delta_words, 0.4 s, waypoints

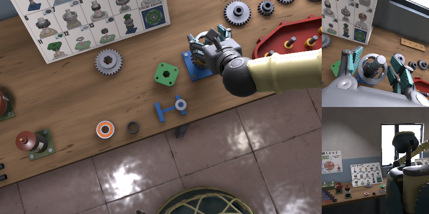R 122 896 368, -23 70 67, 95 -1 33, 75. Base. Camera 1822, 0 98 20, 100 0 0

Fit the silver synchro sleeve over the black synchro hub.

R down 37 near 1 ccw 1 close 10 B500500500
